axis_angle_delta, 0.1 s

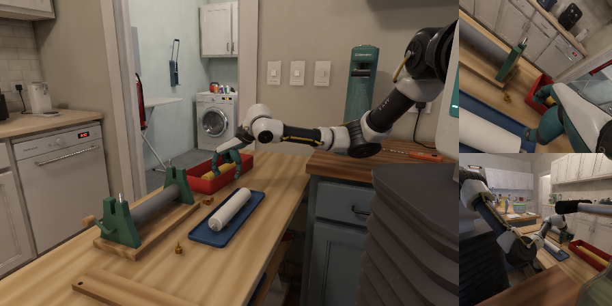R 454 -473 893, 1 -1 -100, 90 -44 1, 58, tips 15 11 124, 23 83 125, 6 84 125, -10 40 66, -22 39 60. Base. Camera 425 431 1243, 2 -96 -29, -100 -2 0

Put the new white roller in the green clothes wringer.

position: -0.8 5.3 -0.2; rotation: 0.34 0.25 0.91 1.2; gripper: 5.8; thumb: 0.0 0.0 0.0; index: 0.0 0.0 0.0; middle: 0.0 0.0 0.0; ring: 0.0 0.0 0.0; little: 0.1 0.0 0.0
base: 0.0 0.0 0.0
